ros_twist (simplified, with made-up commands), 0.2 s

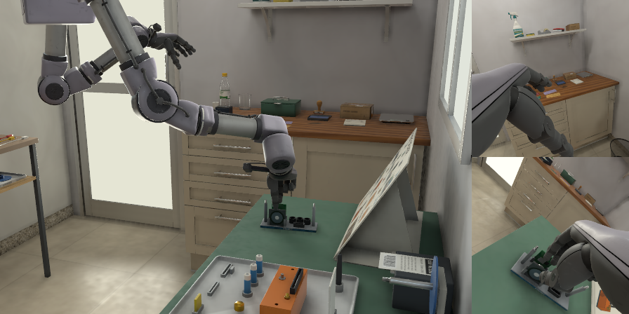R 504 -231 84, 9 13 -99, 54 83 16, 20, tips 15 30 124, 22 64 125, 5 65 125, -11 40 65, -27 37 59. L 438 333 452, 62 -12 -77, -64 -65 -41, 96, tips 15 13 123, 26 -106 124, 5 -107 125, -16 -106 122, -40 -102 103. Base. Camera -118 -1329 550, 40 88 -26, 91 -41 -1

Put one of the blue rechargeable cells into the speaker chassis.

right_twist: {linear: {x: -0.135, y: -0.178, z: 0.088}, angular: {x: -0.25, y: -0.74, z: -0.33}}
right_gripper: {position: 0.023}
right_thumb: {thumb_x: 0.000, thumb_y: 0.000, thumb_z: 0.000}
right_index: {index_x: 0.000, index_y: 0.000, index_z: 0.000}
right_middle: {middle_x: 0.000, middle_y: 0.000, middle_z: 0.000}
right_ring: {ring_x: 0.000, ring_y: 0.000, ring_z: 0.000}
right_little: {little_x: 0.000, little_y: 0.000, little_z: 0.000}
left_twist: {linear: {x: 0.000, y: 0.000, z: 0.000}, angular: {x: 0.00, y: 0.00, z: 0.00}}
left_gripper: {position: 0.096}
left_thumb: {thumb_x: 0.000, thumb_y: 0.000, thumb_z: 0.000}
left_index: {index_x: 0.000, index_y: 0.000, index_z: 0.000}
left_middle: {middle_x: 0.000, middle_y: 0.000, middle_z: 0.000}
left_ring: {ring_x: 0.000, ring_y: 0.000, ring_z: 0.000}
left_little: {little_x: 0.000, little_y: 0.000, little_z: 0.000}
cmd_vel: {linear: {x: 0.000, y: 0.000}, angular: {z: 0.00}}
